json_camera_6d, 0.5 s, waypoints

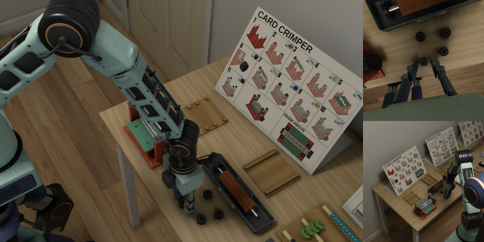R 4 212 1206, 0 62 79, 52 67 -53, 40. Base. Camera 1104, 1 -62 -78
{"arm": {"position": [0.004, 0.212, 1.206], "rotation": [0.851, -0.415, 0.321, 0.525, 0.668, -0.528], "gripper": 0.040}, "base": [0.000, 0.000, 0.000]}

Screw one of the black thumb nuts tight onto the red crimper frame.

{"arm": {"position": [0.004, 0.212, 1.206], "rotation": [0.851, -0.413, 0.324, 0.525, 0.665, -0.531], "gripper": 0.000}, "base": [0.000, 0.000, 0.000]}
